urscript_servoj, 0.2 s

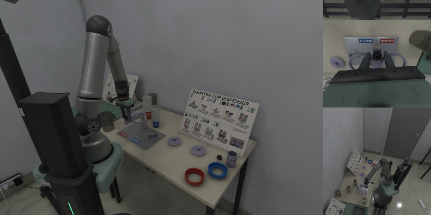R joints 36 16 35 136 -18 32 -141, 377 -25 158, 0 0 -100, 43 90 0, 38. Torso joints 524. Base. Camera -568 -453 700, 88 19 -44, 19 -98 -5
servoj([0.6277, 0.2864, 0.6067, 2.3795, -0.3187, 0.5523, -2.4658])
rq_move(167)
set_torso([0.524])
set_base([0.000, 0.000, 0.0000])

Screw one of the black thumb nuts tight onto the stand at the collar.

servoj([0.6293, 0.2865, 0.6074, 2.3797, -0.3179, 0.5520, -2.4690])
set_base([0.000, 0.000, 0.0001])
